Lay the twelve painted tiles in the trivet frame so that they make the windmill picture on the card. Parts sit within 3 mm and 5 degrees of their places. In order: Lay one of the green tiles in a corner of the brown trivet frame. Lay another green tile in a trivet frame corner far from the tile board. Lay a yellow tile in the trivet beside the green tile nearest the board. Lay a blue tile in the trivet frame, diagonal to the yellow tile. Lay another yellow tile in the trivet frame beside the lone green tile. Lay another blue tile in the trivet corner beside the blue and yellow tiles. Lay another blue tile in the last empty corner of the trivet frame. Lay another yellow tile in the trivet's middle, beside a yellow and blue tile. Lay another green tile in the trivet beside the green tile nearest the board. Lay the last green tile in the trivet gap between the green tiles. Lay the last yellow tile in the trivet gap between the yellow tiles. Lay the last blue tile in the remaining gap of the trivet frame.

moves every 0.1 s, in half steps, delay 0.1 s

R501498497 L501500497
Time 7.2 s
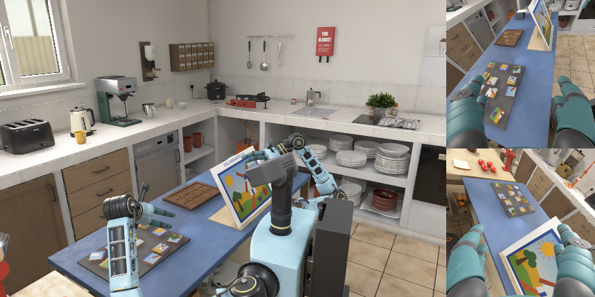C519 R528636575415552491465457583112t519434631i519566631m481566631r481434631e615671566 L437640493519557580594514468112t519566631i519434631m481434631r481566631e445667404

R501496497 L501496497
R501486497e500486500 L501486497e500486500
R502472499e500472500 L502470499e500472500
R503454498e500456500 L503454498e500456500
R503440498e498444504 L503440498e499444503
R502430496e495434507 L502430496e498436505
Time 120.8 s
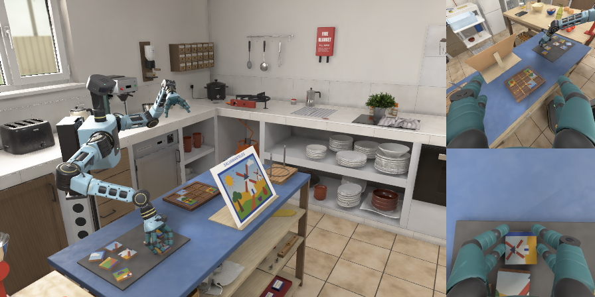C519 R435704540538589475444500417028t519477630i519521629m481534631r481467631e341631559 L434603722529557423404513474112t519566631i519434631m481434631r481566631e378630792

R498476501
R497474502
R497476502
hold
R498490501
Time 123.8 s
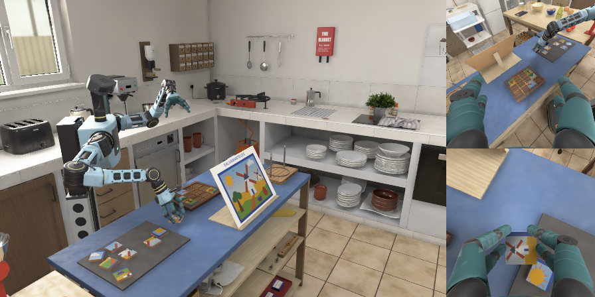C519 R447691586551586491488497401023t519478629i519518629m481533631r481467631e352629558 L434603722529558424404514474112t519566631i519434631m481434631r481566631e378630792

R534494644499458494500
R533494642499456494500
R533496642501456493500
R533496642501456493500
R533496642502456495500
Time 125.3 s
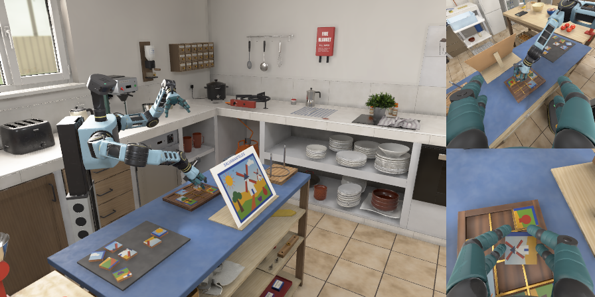C519 R468693671547579539569494428023t519478629i519518629m481533631r481467631e407620588 L434603722529558423404513474112t519566631i519434631m481434631r481566631e378630792

R522512587503472494500e539506570
R513510559504482495500e526506550
R509512536502488496500e516510532 Le500500500
R506508519
R502506508
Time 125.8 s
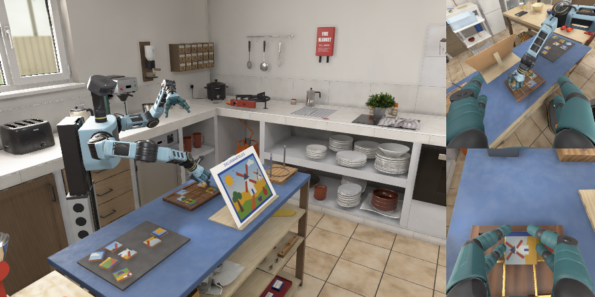C519 R472695684543578546578493438023t519478629i519518629m481533631r481467631e413621597 L434603723529557423404513474112t519566631i519434631m481434631r481566631e378630792

R499506503
hold
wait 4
R496498498
R495500496
hold
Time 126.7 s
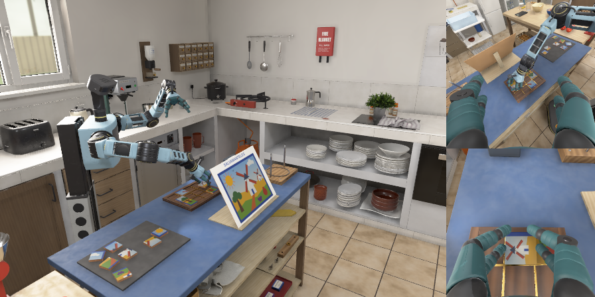C519 R472696685543577546578493438023t519478629i519518629m481533631r481467631e413622598 L434603722529557423404513474112t519566631i519434631m481434631r481566631e378630792

hold
R497498499
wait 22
R497508499
R498516501
R497518502
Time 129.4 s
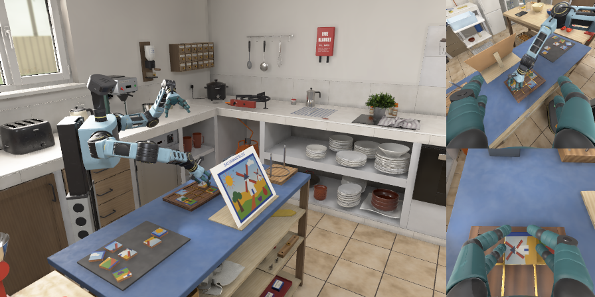C519 R472697684543577546578493438023t519478629i519518629m481533631r481467631e413622598 L434603722529557423404513474112t519566631i519434631m481434631r481566631e378630792

R497514502
R495508498
hold
R492500498
R492500498
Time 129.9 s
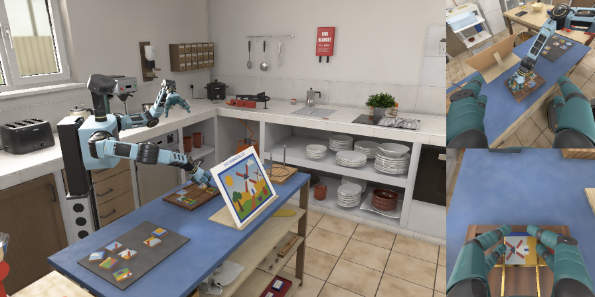C519 R471699684543577546578493438023t519478629i519518629m481533631r481467631e413624598 L434603722529557423404513474112t519566631i519434631m481434631r481566631e378630792

R493500499
hold
R496500500
hold
Rm500486498
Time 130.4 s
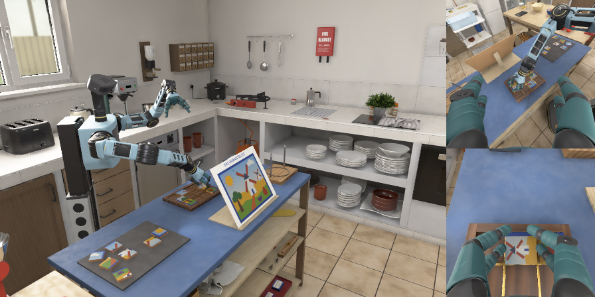C519 R471700684543577546578493438023t519478629i519518629m481534631r481468631e413624598 L434603722529557423404513474112t519566631i519434631m481434631r481566631e378630792

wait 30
R497500499m500486498
Rt500495501i500506501m500491499r500507499
Rt500487502i500516502m500501500r500498500
R496498500t500481502i500523502m500507500r500491500
R496494500m500507500r500490500
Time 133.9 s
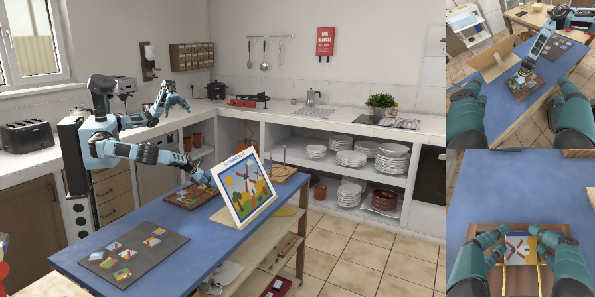C519 R471700684543577546578493438032t519474630i519522630m481535631r481467631e413624598 L434603722529557423404513474112t519566631i519434631m481434631r481566631e378630792

R497488499m500507500
R498482497m500503500r500496500
R495474491r500499500
R490466478498500501500
R481458458497500502500i500501500
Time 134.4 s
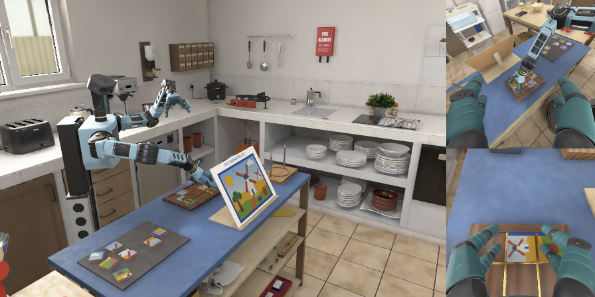C519 R470697684543577546578493438065t519459631i519541631m481542631r481458631e412622596 L434603723529557423404513474112t519566631i519434631m481434631r481566631e378630792

R468456428496500505500
R459458399494498506500e443466415
R450466376495498507500e426476402
R446474368495498507500e413488400
R443484362494500510500e404502403
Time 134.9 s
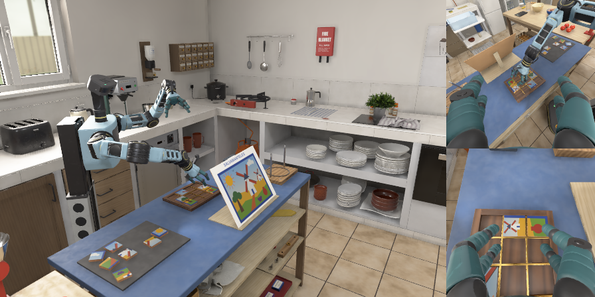C519 R464689667541580544579493439066t519459631i519541631m481542631r481458631e401617580 L434603722529557423404513474112t519566631i519434631m481434631r481566631e378630792

R440492362494500510500e397512411
R441496363494498510500e386528417
R443500362493498508500e381536427
R442504361492498509500
R442506361492498509500
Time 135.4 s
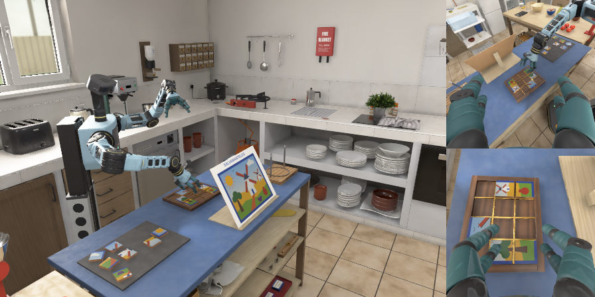C519 R453688640537583542579495439066t519459631i519541631m481542631r481458631e378622563 L434603722529557423404513474112t519566631i519434631m481434631r481566631e378630792

R442508361493498511500
R443512362493500511500
R443514362493500508500
R443516362493500508500
R442520361492498509500
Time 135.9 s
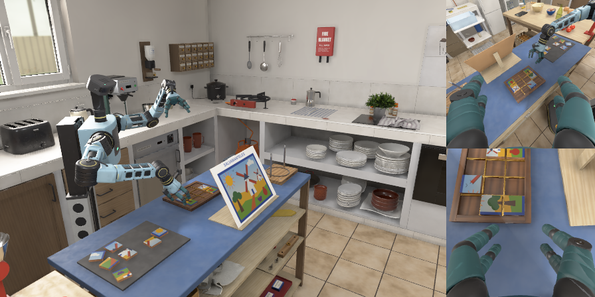C519 R442690612532587538580497440066t519459631i519541631m481542631r481458631e354629558 L434603722529557423404513474112t519566631i519434631m481434631r481566631e378630792

R442524361492498509500e421520503
R443528362492500509500e432518506
R447530369493500508500e447516507
R453532389493500508500e462508506
R462530413e475508505
